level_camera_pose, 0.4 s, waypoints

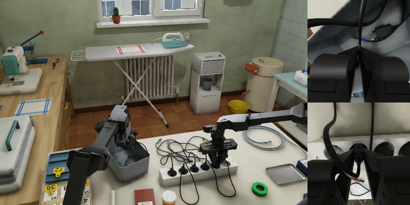R 266 740 807, 0 100 -1, -97 -1 -25, 13. L -121 714 876, 1 100 9, -5 9 -99, 0. Camera 789, 0 48 87, 100 -1 0
R566685452500600499403499475013 L470679469501600509495509401000

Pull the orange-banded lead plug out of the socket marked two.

R566685452500600499403499474003 L466684469501600505567504426000
